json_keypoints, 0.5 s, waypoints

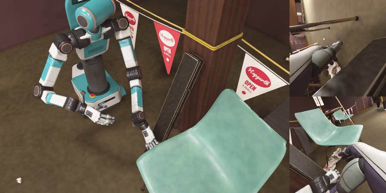R 579 -148 548, 6 87 -49, 100 -5 3, 93, tips 15 -10 122, 21 103 119, 4 105 123, -13 105 119, -28 101 98. L 732 84 237, 28 64 -71, -81 55 18, 0, tips 65 -96 80, 24 -89 110, 5 -93 116, -14 -87 111, -33 -77 96. Camera 1444 -438 1583, -59 37 -72, 55 83 -3
{"right": {"points": [571.7, -253.1, 606.4, 522.2, -145.6, 546.7, 635.1, -151.3, 549.7], "thumb": [14.8, -9.7, 122.0], "index": [21.3, 103.4, 119.1], "middle": [3.9, 105.1, 122.9], "ring": [-12.6, 105.4, 119.5], "little": [-28.4, 101.5, 98.4]}, "left": {"points": [698.3, 6.7, 322.1, 724.4, 89.4, 238.5, 740.6, 78.3, 235.0], "thumb": [64.7, -95.8, 79.8], "index": [23.7, -89.0, 109.8], "middle": [4.6, -92.8, 115.8], "ring": [-14.1, -87.1, 110.7], "little": [-32.8, -76.6, 96.5]}}

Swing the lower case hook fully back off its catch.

{"right": {"points": [571.6, -252.9, 605.7, 521.9, -145.4, 546.1, 634.8, -151.0, 549.0]}, "left": {"points": [717.8, 29.0, 290.2, 746.0, 111.8, 207.5, 762.0, 100.3, 203.9], "thumb": [64.0, -96.4, 79.6], "index": [23.7, -88.8, 109.8], "ring": [-14.0, -87.7, 110.8]}}
